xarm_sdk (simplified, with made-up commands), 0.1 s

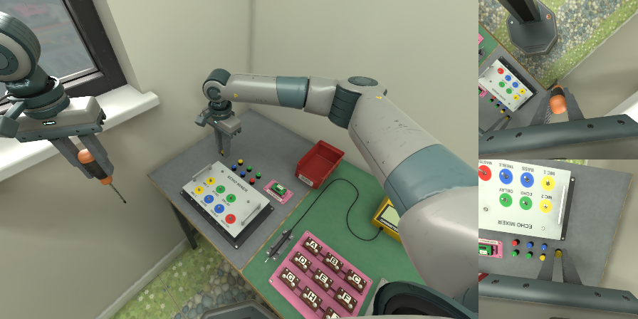R 656 -70 69, 0 0 -100, 82 57 -1, 18. L 483 229 257, 0 0 -100, -1 100 0, 29. Base. Head -12 49. Camera 133 -15 629, 64 -14 -76, -21 -98 0
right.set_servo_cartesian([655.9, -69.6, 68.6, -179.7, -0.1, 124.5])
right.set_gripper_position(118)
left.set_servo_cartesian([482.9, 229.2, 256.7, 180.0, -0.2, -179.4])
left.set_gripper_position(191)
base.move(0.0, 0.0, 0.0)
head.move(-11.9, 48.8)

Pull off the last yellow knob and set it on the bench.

right.set_servo_cartesian([660.3, -74.1, 28.6, -180.1, 0.3, 124.5])
right.set_gripper_position(0)
left.set_servo_cartesian([483.0, 229.3, 256.9, 180.0, -0.2, -179.4])
left.set_gripper_position(0)
base.move(0.0, 0.1, 0.0)
head.move(-11.8, 48.7)
